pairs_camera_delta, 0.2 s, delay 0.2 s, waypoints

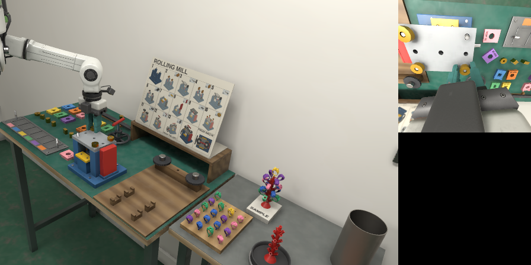R -410 -19 1212, -12 88 46, -91 -29 31, 27. Base. Camera 741, 12 -88 -46

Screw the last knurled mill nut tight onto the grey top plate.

position x=+0 y=-4 z=-3 rotation rx=-0.1 ry=+0.2 rz=+0.2 grip=+6 | base forward=+0 left=+0 turn_left=+0.0
